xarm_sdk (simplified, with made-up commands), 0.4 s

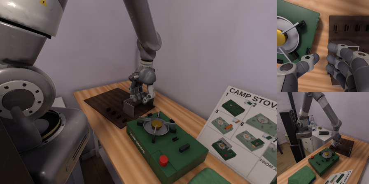R 445 -247 162, 3 5 -100, 66 75 6, 16, tips 0 -21 176, 30 19 178, 0 19 178, -30 19 178. Base. Camera -157 -255 508, 89 4 -46, 8 -100 5
arm.set_servo_cartesian([445.0, -247.1, 161.7, 176.8, -0.3, 139.0])
arm.set_gripper_position(92)
arm.move_thumb(0.0, -20.9, 175.7)
arm.move_index(30.3, 19.2, 178.0)
arm.move_middle(0.0, 18.9, 178.3)
arm.move_ring(-30.3, 19.2, 178.1)
base.move(0.0, 0.0, 0.0)

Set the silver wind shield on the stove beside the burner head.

arm.set_servo_cartesian([542.4, -215.5, 157.2, 176.3, 0.1, 140.5])
arm.set_gripper_position(99)
arm.move_thumb(0.0, -22.0, 176.1)
arm.move_index(30.3, 19.9, 178.2)
arm.move_middle(0.0, 19.7, 178.5)
arm.move_ring(-30.3, 19.9, 178.3)
